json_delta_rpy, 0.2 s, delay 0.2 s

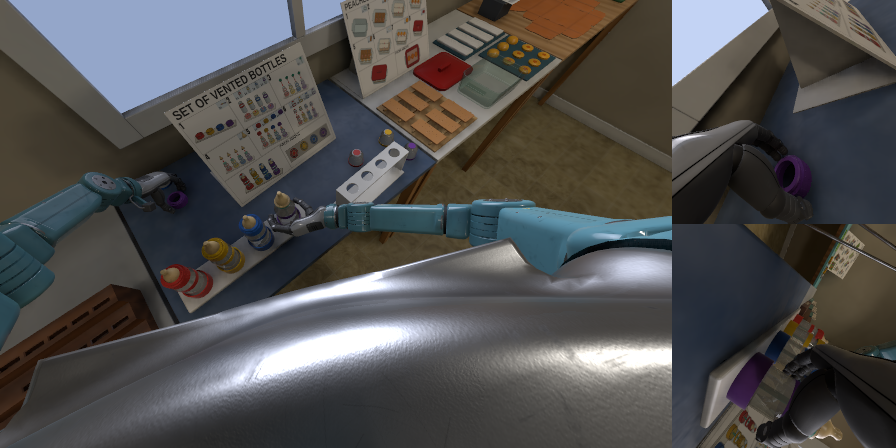R 429 47 72, 82 50 -27, -52 85 0, 68, tips 15 6 124, 21 88 125, 4 88 125. L 587 380 21, 0 0 -100, -94 33 0, 69, tips 16 -5 125, 21 -88 126, 4 -89 126. Base. Camera 96 -15 645, 41 -10 -91, -25 -97 0

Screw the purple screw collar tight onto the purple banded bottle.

{"right": {"position": {"x": 6.7, "y": 3.7, "z": -2.2}, "grip": 0.56, "thumb": {"thumb_x": 0.2, "thumb_y": 1.8, "thumb_z": 0.0}, "index": {"index_x": -0.2, "index_y": -2.9, "index_z": 0.0}, "middle": {"middle_x": 0.0, "middle_y": -2.9, "middle_z": 0.0}}}
